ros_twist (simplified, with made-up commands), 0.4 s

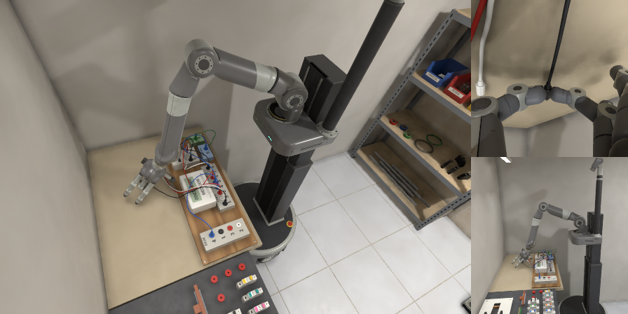R 685 -89 891, 44 -21 -87, 66 74 16, 4, tips 0 -17 158, 30 95 176, 0 10 161, -30 95 177. Base. Camera 681 671 1952, -34 -55 -76, -90 41 11

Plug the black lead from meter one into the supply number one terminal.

twist: {linear: {x: 0.026, y: 0.119, z: 0.042}, angular: {x: 0.00, y: 0.00, z: 0.00}}
gripper: {position: 0.000}
thumb: {thumb_x: 0.000, thumb_y: 0.012, thumb_z: -0.007}
index: {index_x: 0.000, index_y: 0.001, index_z: -0.001}
middle: {middle_x: 0.000, middle_y: -0.017, middle_z: -0.013}
ring: {ring_x: 0.000, ring_y: 0.003, ring_z: -0.001}
cmd_vel: {linear: {x: 0.000, y: 0.000}, angular: {z: 0.000}}
